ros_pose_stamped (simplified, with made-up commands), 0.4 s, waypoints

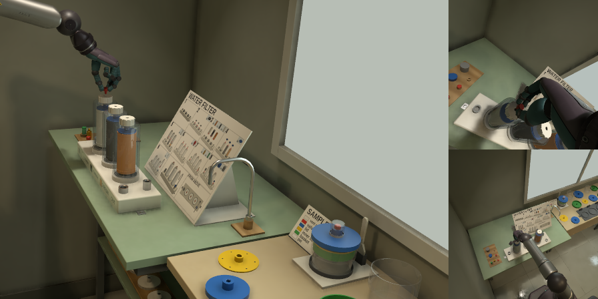R 596 121 266, 3 0 -100, 100 -2 3, 8, tips 15 33 125, 24 55 125, 7 57 126, -10 43 56, -22 42 51. Base. Camera 90 -1597 744, 46 82 -35, 89 -46 8
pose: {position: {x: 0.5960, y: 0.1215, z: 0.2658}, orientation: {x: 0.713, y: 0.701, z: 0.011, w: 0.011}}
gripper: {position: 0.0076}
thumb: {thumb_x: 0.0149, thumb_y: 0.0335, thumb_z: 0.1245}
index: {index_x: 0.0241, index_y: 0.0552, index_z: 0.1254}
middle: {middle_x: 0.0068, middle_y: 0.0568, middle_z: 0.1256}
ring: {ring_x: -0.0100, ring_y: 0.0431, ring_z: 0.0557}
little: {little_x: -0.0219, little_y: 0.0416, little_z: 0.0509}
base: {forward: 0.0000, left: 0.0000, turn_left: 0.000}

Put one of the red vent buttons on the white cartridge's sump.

pose: {position: {x: 0.5958, y: 0.1214, z: 0.2600}, orientation: {x: 0.713, y: 0.701, z: 0.011, w: 0.011}}
gripper: {position: 0.0000}
thumb: {thumb_x: 0.0161, thumb_y: 0.0472, thumb_z: 0.1204}
index: {index_x: 0.0228, index_y: 0.0486, index_z: 0.1226}
middle: {middle_x: 0.0062, middle_y: 0.0498, middle_z: 0.1225}
ring: {ring_x: -0.0101, ring_y: 0.0434, ring_z: 0.0555}
little: {little_x: -0.0215, little_y: 0.0416, little_z: 0.0509}
base: {forward: -0.0001, left: 0.0000, turn_left: 0.000}
